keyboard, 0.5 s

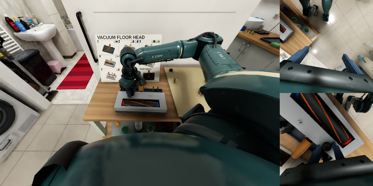R -45 389 347, 0 100 1, -57 1 -82, 38. L -357 137 83, 0 100 0, -82 0 -57, 110. Base. Head -34 49. Camera 1299, 0 75 66, 100 0 0

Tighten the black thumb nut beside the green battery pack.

R> w1 q16 x20
